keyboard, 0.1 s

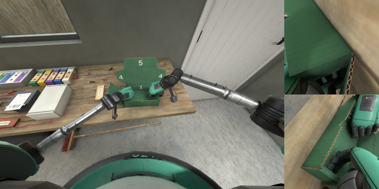R 97 502 379, 23 93 27, -97 22 6, 35, tips 15 25 124, 24 76 125, 7 75 125, -9 40 66, -21 39 59. L -106 515 425, -23 53 81, -97 -12 -20, 0, tips 16 -35 106, 20 -49 106, 7 -46 64, -10 -44 56, -22 -42 51. Base. Head 1 50. Camera 534, 0 79 61, 100 0 0

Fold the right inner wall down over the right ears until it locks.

R> d1 x4 thumb 0 1 0
